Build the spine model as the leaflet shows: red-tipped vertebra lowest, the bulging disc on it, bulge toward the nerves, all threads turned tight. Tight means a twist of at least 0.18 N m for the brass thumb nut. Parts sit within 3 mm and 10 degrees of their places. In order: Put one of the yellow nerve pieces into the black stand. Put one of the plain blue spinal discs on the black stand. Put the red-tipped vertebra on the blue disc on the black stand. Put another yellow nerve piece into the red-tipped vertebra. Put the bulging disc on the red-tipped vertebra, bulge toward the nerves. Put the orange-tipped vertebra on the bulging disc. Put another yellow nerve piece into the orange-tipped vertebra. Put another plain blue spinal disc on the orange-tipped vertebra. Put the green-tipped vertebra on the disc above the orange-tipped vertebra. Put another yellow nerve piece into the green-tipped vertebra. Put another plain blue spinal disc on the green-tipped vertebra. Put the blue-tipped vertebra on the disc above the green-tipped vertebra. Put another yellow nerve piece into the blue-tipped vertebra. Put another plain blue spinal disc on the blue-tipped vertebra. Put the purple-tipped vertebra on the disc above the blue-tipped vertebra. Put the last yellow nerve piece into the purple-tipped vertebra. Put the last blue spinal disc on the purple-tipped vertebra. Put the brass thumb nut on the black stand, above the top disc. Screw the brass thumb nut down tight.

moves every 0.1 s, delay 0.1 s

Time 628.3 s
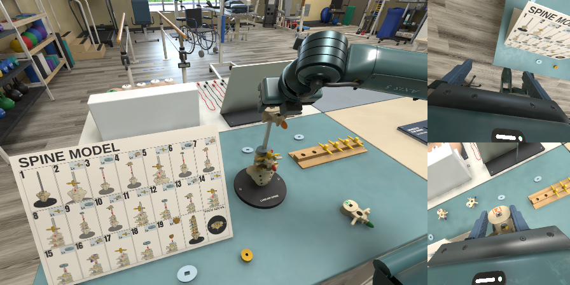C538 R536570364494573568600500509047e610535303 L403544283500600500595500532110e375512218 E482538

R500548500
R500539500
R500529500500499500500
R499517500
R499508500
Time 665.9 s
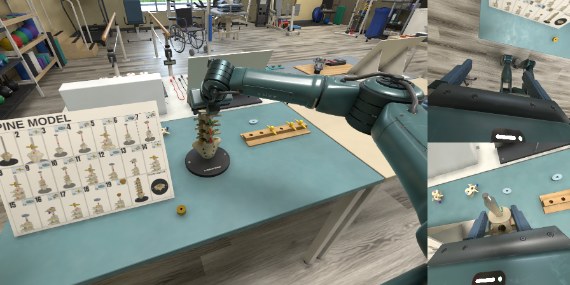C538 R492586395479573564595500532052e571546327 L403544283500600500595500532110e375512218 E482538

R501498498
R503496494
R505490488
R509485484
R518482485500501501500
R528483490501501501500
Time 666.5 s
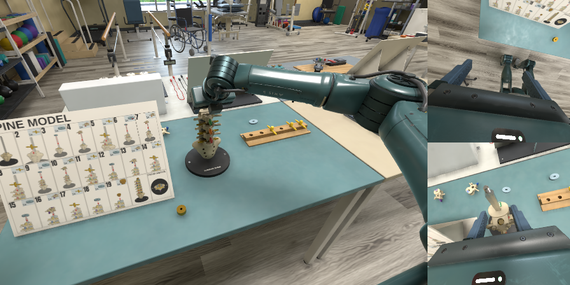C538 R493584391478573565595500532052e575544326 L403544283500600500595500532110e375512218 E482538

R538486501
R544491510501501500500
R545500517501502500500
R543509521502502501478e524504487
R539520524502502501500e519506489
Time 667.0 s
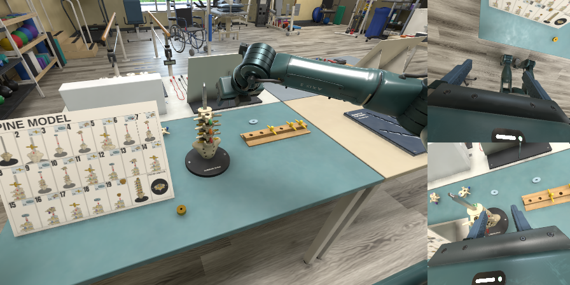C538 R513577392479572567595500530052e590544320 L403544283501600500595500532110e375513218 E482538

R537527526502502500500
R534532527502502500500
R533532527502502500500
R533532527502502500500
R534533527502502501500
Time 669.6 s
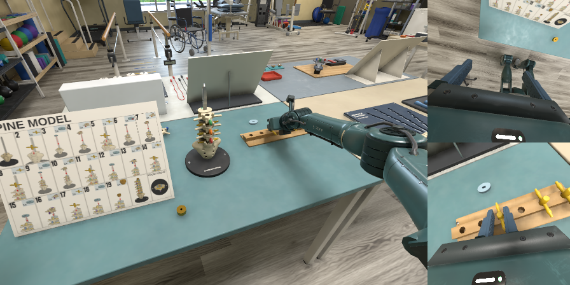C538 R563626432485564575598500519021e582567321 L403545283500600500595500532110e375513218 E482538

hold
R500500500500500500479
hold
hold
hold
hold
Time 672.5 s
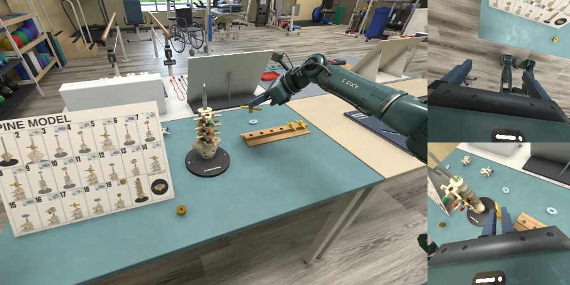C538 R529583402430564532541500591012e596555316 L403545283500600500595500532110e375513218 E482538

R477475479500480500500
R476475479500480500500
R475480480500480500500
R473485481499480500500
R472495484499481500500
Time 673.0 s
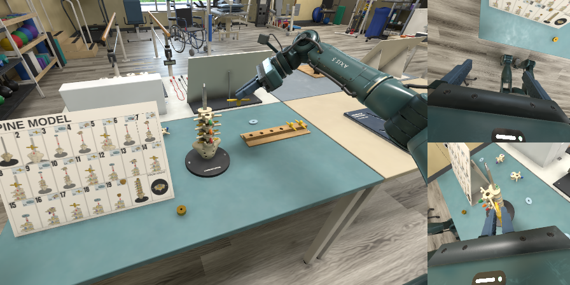C538 R516572392424565505506500600012e588551321 L404545283500600500595500532110e375513218 E482538

R472502487500482500500
R477506491500487500500
R485505494500492500500
R493503497500496500500
hold
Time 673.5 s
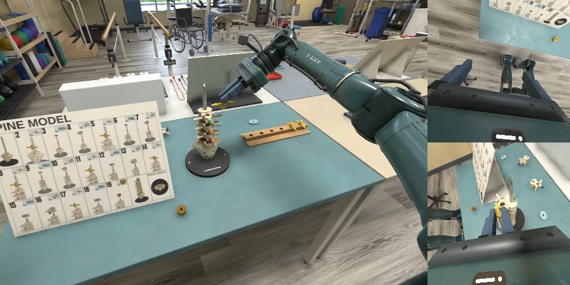C538 R505572386425564486482500598012e575550326 L404545283500600500595500532110e375513218 E482538

hold
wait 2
R495501500
R488501500
R479503501
R474504501500501500500
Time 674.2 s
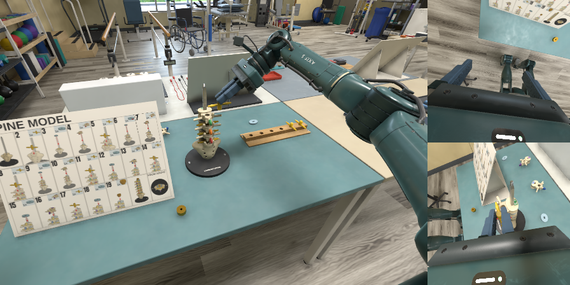C538 R502573386425564485481500598012e573550326 L403545283500600500595500532110e375513218 E482538

R477507500
R485509500
R493511501
R498511500
R500511500
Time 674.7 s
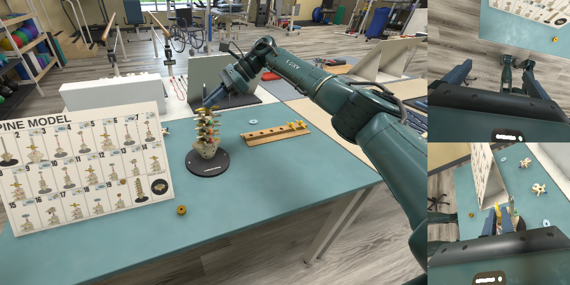C538 R493577387425564486482500598012e568552328 L403545283500600500595500532110e375513218 E482538

R500510500e502500500
R500508500e501501500
R500504500e501500500
R500502500e501501499
hold
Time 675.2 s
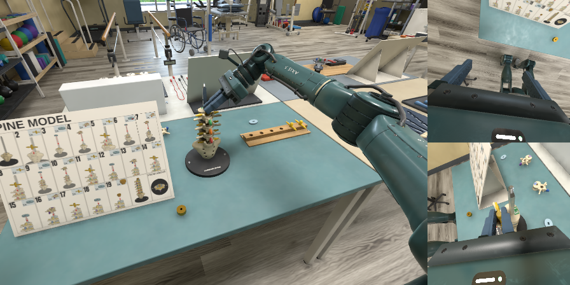C538 R493581386425564486482500598012e568553327 L403545283500600500595500532110e375513218 E482538

hold
hold
R501500500500500500510
R500500500500500500506
R500500500
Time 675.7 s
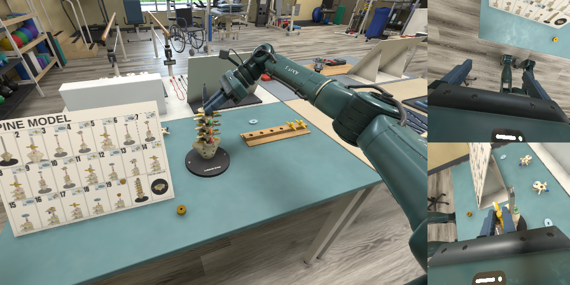C538 R494581386425564486482500598021e568553327 L404544283500600500595500532110e375513218 E482538

hold
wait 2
R503498500
R506494501
R512488501
R517484501
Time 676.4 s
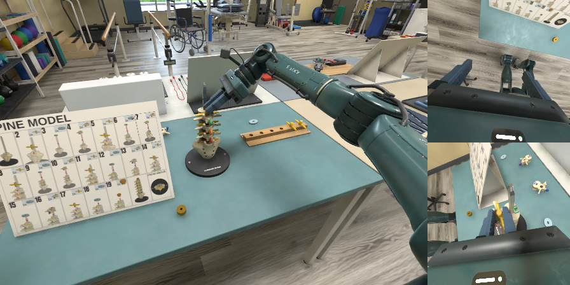C538 R494581386425564486482500598018e569553327 L404544283500600500595500532110e375513218 E482538

R518484501
R513488501
R507494500
R502498500
hold
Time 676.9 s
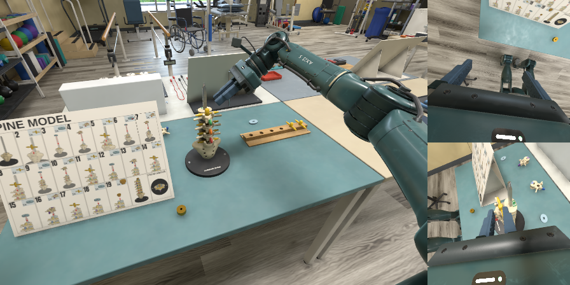C538 R501574387425564486482500598018e573550327 L403544283500600500595500532110e375513218 E482538

hold
B501500500
B508498500
R500500500 B519495500
B533491500
B545487500
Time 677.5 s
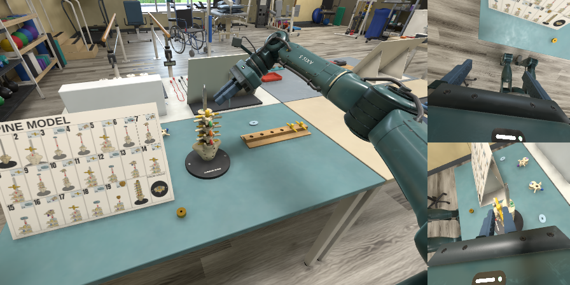C538 R502573387425564486482500598018e573550327 L403544283500600500595499532110e375513219 E482538

B555484500
B560483500
B562483500
B560483500
B555485500
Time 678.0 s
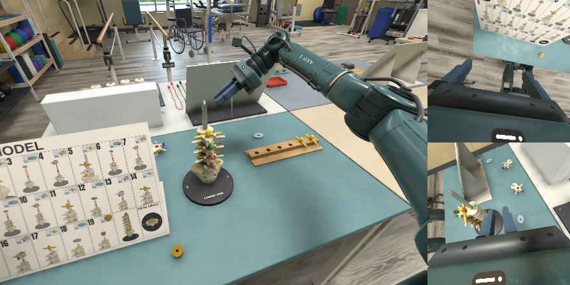C538 R502573387425564486482500598018e573550327 L403544283500600500595500532110e375513218 E482538

B546487500
B534491500
B520494500
hold
hold
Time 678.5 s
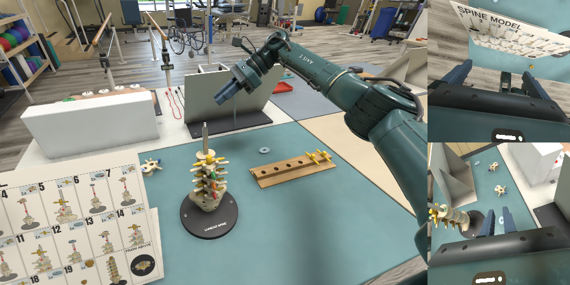C538 R502574387425564486482500598018e573550326 L404545283500600500595500532110e375512217 E482538

hold
hold
hold
hold
hold
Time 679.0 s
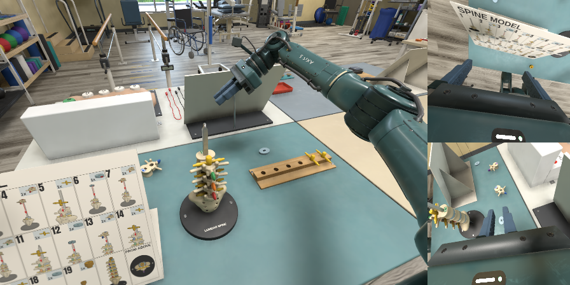C538 R502573387425564486482500598018e572550327 L403544283500600500595500532110e375513218 E482538

R503502501500502499500
R506505501500504499500
R512510503500507498500
R517515504501511496500
R523521506501515494500
R527525507500517494500
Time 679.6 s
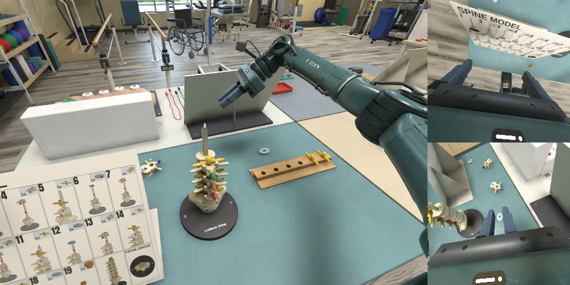C538 R506577388426567494492500600018e579551325 L404544283500600500595500532110e375513218 E482538

R528527509499518493500
R528528509499519493540
R527529510499519493540
R527530510498519494540
R526531510498519494533
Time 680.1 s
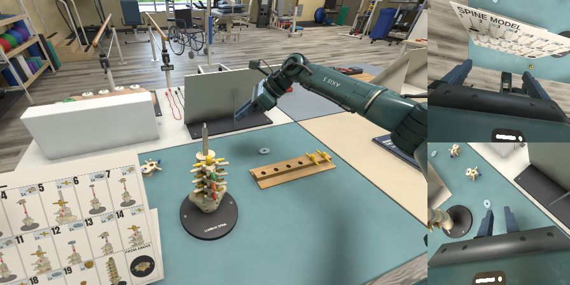C538 R520591393436576516524500597029e592554319 L403544283501600500595500532110e375513218 E482538

R527531510498519493500
R527530509497519493500
R526531509496519494500
R526531509496519495500
R525532510496519495500
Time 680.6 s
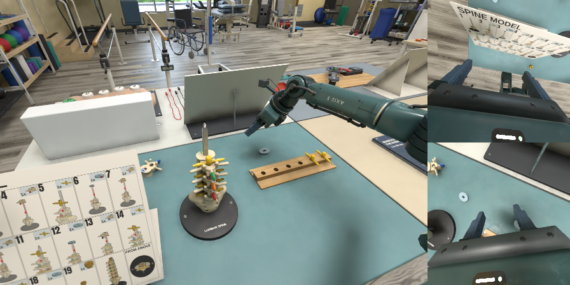C538 R534607397454583531556500583062e596556316 L403544283500600500595500532110e375513218 E482538

R524532509496519494500
R523532508495518495500
R520528507496516496500
R517523506496513497500
R511516504498509498500
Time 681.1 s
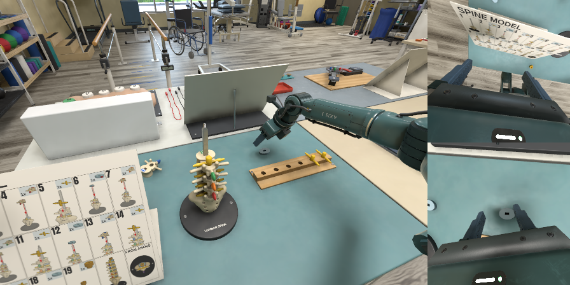C538 R546624402472589536579500561062e594559316 L403544283500600500595500532110e375513218 E482538

R507510503499506498500
R503504501499503499500
hold
hold
R500500500
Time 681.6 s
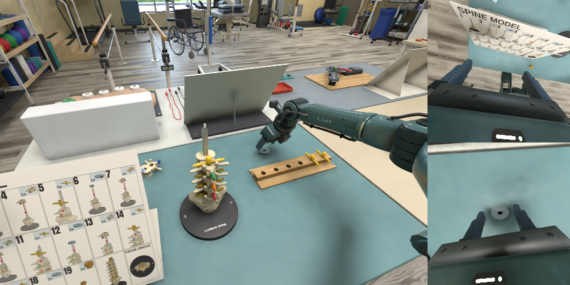C538 R549628403478591536585500553062e592560317 L403544283500600500595500532110e375513218 E482538

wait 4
R500500499
hold
hold
hold
R500503500
R500507500
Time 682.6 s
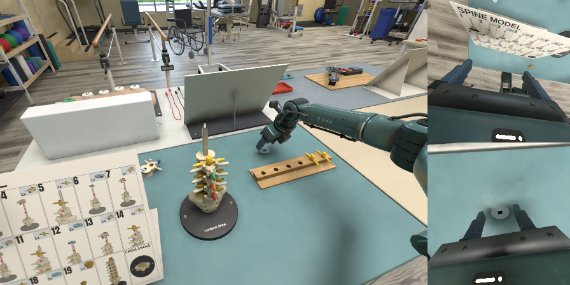C538 R550629403478591536585500553062e592560317 L403544283500600500595500532110e375513218 E482538

R500512500500499500500
R500515500500499500491
R500513500
R500509500
R500504500
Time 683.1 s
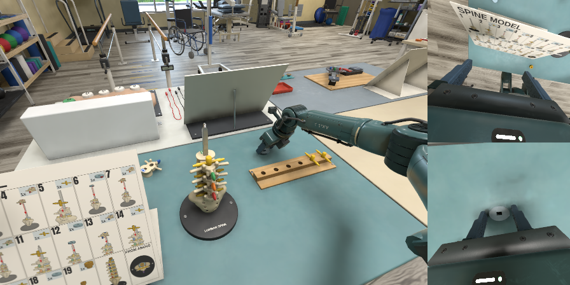C538 R550634403477591535585500553053e591563318 L403544283500600500595500532110e375513218 E482538

R500502500
hold
R500500500500500500479
hold
hold
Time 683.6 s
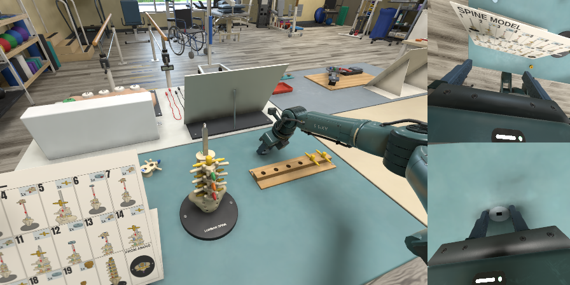C538 R549635403477591536585500553046e590563318 L403544283500600500595500532110e375513218 E482538

hold
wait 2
R500496500e501494501
R500490500
R499481498
R497476493
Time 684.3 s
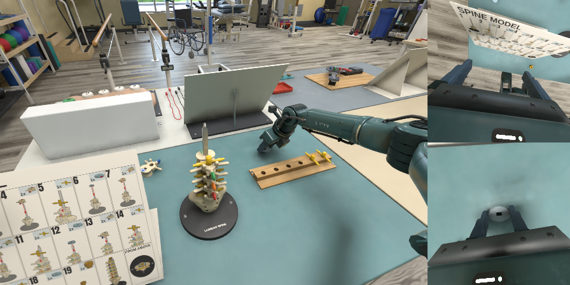C538 R550632403477591536585500553044e591561318 L403544283500600500595500532110e375512218 E482538

R492472483
R486473472500501500500
R482474464
R481474460500501500500
R481472460500501500500
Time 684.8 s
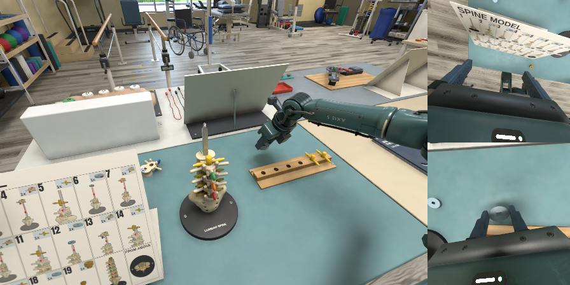C538 R543619390478590536585500552044e600554313 L403544283500600500595500532110e375512218 E482538

R482468462499502500500
R483463466
R484460468500501500500
R484459469500501500500
R485458469499502500500
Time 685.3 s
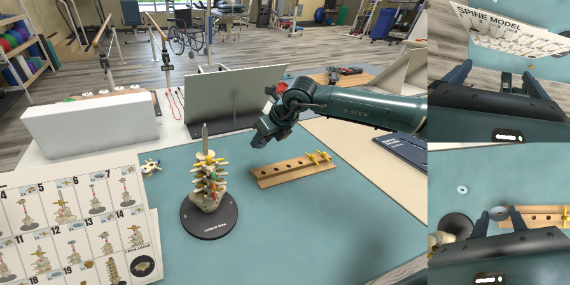C538 R535600372479590537586499550044e607549308 L403544283500600500595500532110e375512218 E482538

R485457470
R485458470499501500500e498484501
R484458469500501500500
R484458469500502500500
R485458470
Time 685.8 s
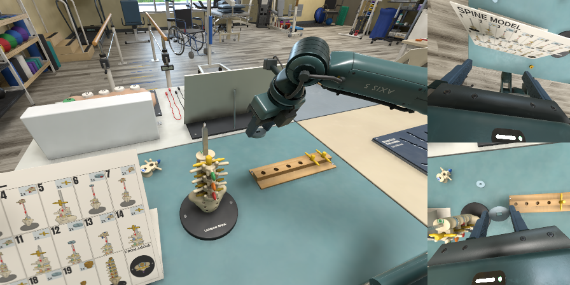C538 R527578356480590538588499548044e607542307 L404544283500600500595500532110e375512218 E482538

R485458470499501500500
R483459470499501500500
R481462471
R474474475500501500500e476478513
R465486479500502500500e470480517
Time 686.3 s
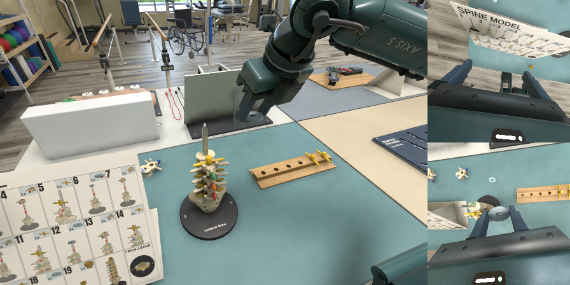C538 R519558340481591538589500546044e601533311 L403544283500600500595500532110e375512218 E482538

R458497484e462482519
R456504488
R465506493500501501500
R477505495
R489502498
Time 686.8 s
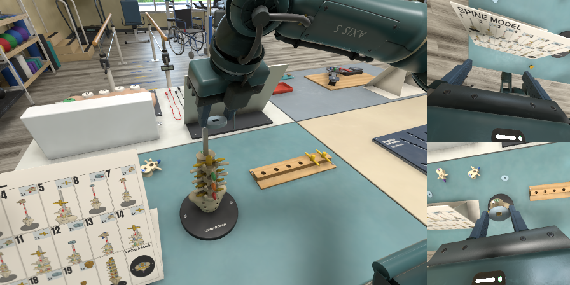C538 R500558333482591538590500543044e583525320 L404544283500600500595500532110e375512218 E482538

R496500499
hold
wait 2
R498501505500501500500
R495503510500502500500
R493505514500503500500
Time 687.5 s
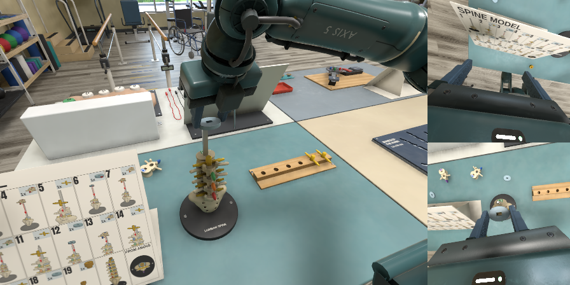C538 R497558334481590538590500543044e580525321 L403544283500600500595500532110e375513218 E482538

R493506514500503500500
R496507509500502500500
R498508503
R500507500
R500506499
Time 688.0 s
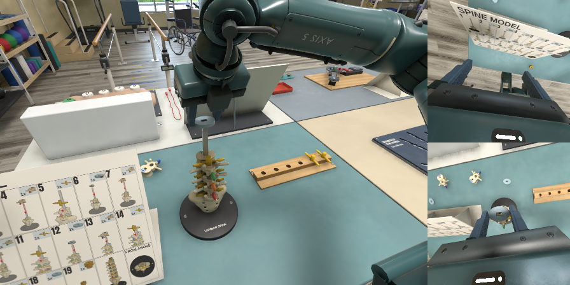C538 R495561339483590539592500539044e577526322 L403544283500600500595500532110e375513218 E482538

hold
hold
hold
R500505500
R500511500
R500525500
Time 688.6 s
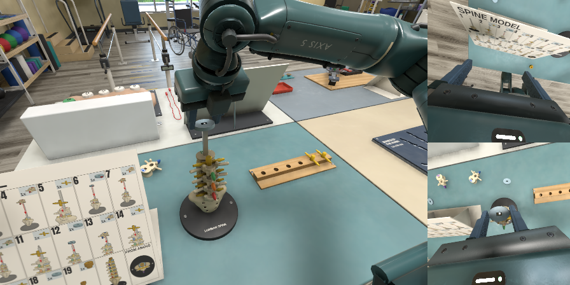C538 R495563339483590539592500539044e577527322 L403544283500600500595500532110e375513218 E482538

R499538499500500500500
R499541499
R499536499
R499524499
R499513499
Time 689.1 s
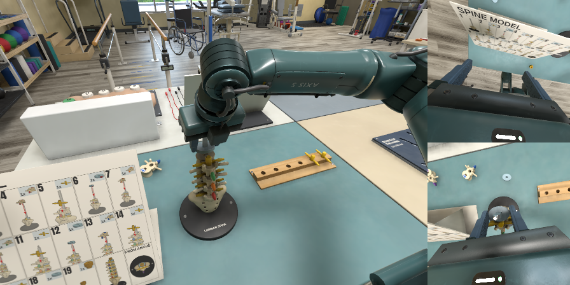C538 R495578339483590539592500539044e578535324 L403544283500600500595500532110e375512218 E482538

hold
hold
hold
R499503499499500500510
R499503499499500500507e500498500
hold
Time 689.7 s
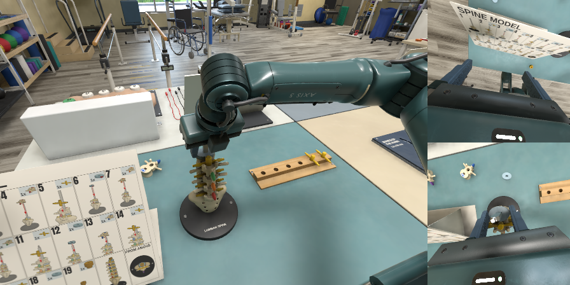C538 R495582339483590540592500539045e578536324 L403544283500600500595500532110e375513218 E482538

R500499501
hold
hold
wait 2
R501498498
R502496496
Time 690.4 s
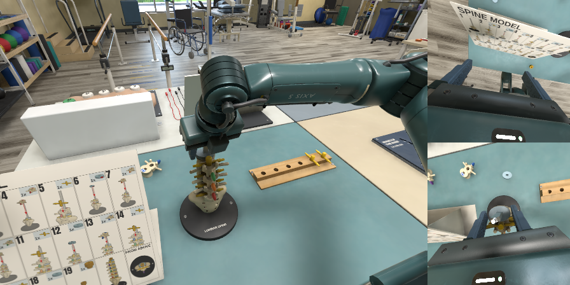C538 R495583339483591539592500539051e578536324 L403545283500600500595500532110e375513218 E482538

R504492491
R506487487
R508477484
R508470484
R506467487
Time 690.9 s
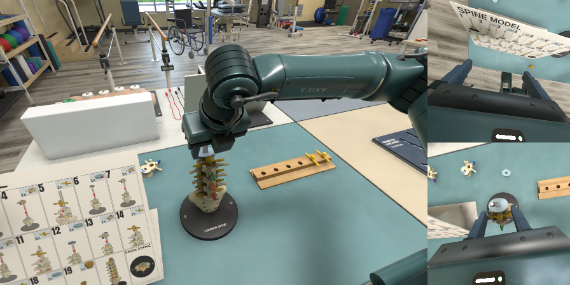C538 R497579335483591539592500539051e580533323 L403545283500600500595500532110e375513218 E482538

R504470491
R502477496
R500485499
R500492500
hold
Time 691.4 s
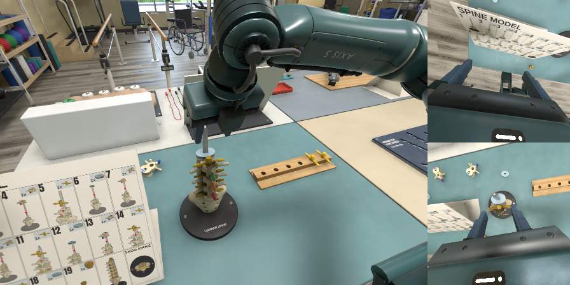C538 R499564330483591539592500539051e581527321 L403545283500600500595500532110e375513218 E482538

hold
hold
B499502503
B497507514
B495513529
B493520544
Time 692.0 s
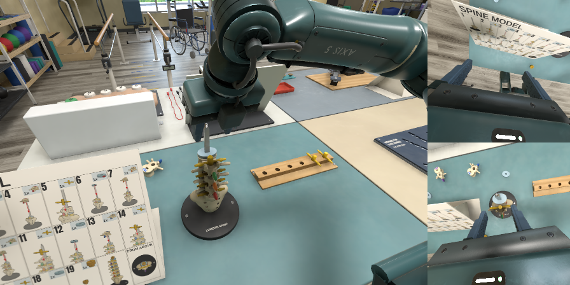C538 R499563330483591539592500539051e580527321 L403545283500600500595500532110e375513217 E482538

B490526556
B488531565
B487533572
B487534574
B486534574
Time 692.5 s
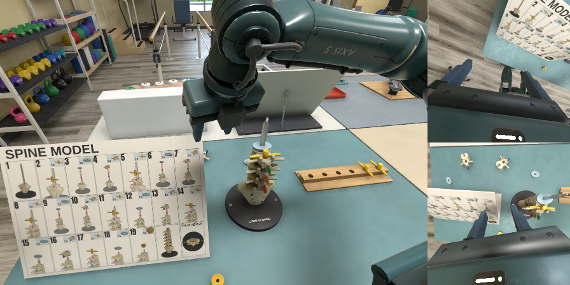C538 R499563330483591539592500539051e581527321 L403545283500600500595500532110e375513218 E482538

R500500500 B487532569
B489528561
B491523550
B494516536
B497510522
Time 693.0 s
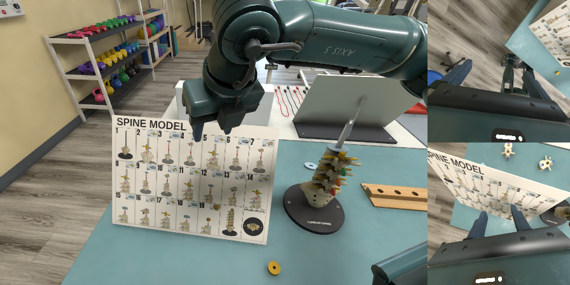C538 R499563330484591539592500539051e581527321 L404545283501600500595499532110e375513218 E482538

hold
hold
hold
hold
hold
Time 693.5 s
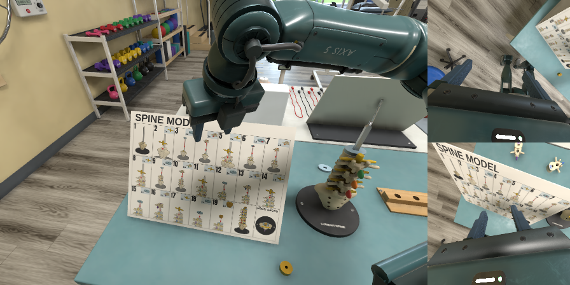C538 R499563330483591539592500539051e580527321 L403545283500600500595500532110e375513218 E482538

hold
hold
R503499506500502500500
R507498514500506500500
R514497528500511500500
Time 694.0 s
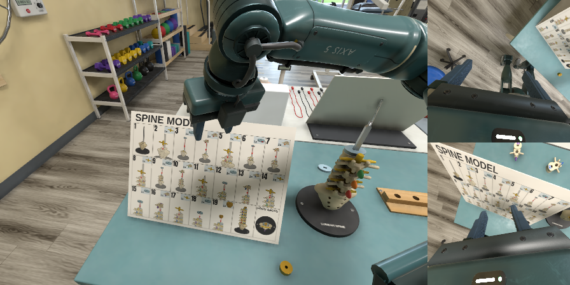C538 R500563331484591539593500537051e581527321 L404545283500600500595500532110e375513218 E482538

R520495538500515500500
R524494545500517500500
R525494548500518500500
R525494549500519500500
R525494547501519500500
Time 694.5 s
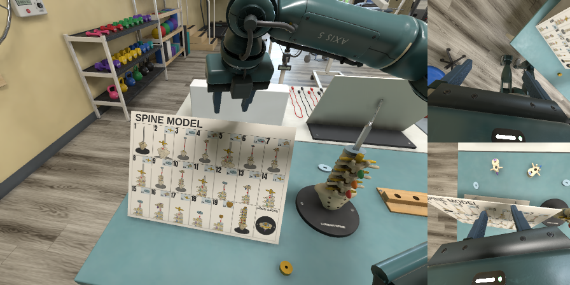C538 R511560353496591541600500510051e585528320 L403545283500600500595500532110e375513218 E482538

R526495546501519500500
R529499544501518500509
R533505540500518500500
R537510537500519500500e503502499
R539513535501519500500
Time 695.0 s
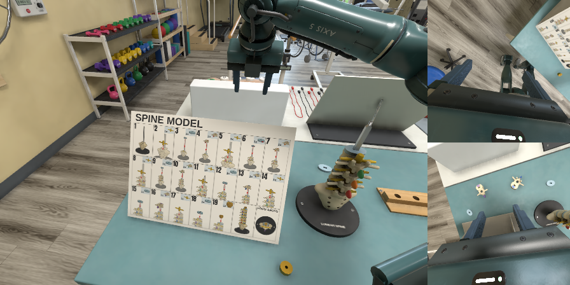C538 R526560375510591540597500476060e585530320 L403545283500600500595500532110e375513218 E482538

R539514534501519500500
R538516532501519500500
R536520530500519499500
R529527523500518499500
R520536516501518500500
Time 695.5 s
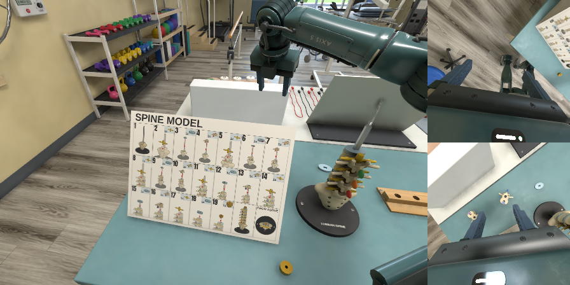C538 R544568391522591536585500448060e585532321 L403544283500600500595500532110e375513218 E482538

R511545509501518500500
R506551505501519500500
R503553503500519500500
R503554502500518500500
R502554502500518500500
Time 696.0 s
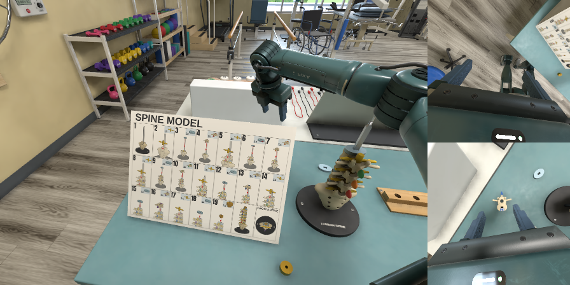C538 R550594396534591525560500420060e580542324 L403544283500600500595500532110e375513218 E482538

R502553501500518500500
R502551501501518500500
R503548501501517500500
R502536501500512500500
R501523501500508500500
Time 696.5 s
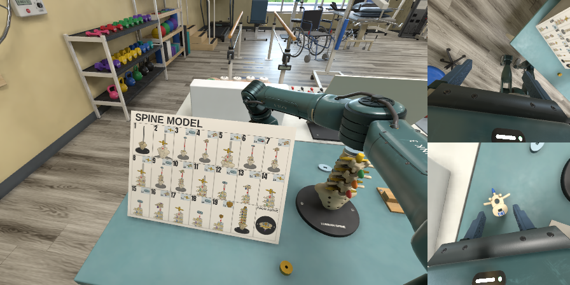C538 R552620397540591514532500405060e570555327 L403544283500600500595500532110e375513218 E482538

R500510501
R500503500
hold
hold
hold
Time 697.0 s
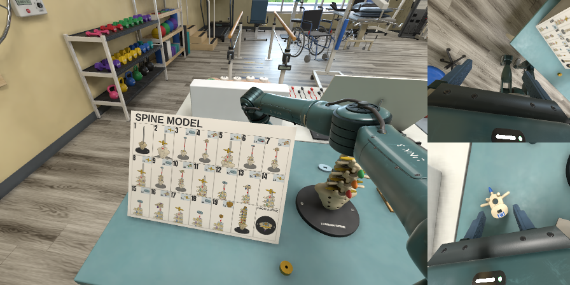C538 R552624397541591512528500404060e567558327 L403544283500600500595500532110e375513218 E482538

hold
hold
R500500501
hold
hold
R500500500
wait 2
R501503500
R501508500
R501516500500501500500
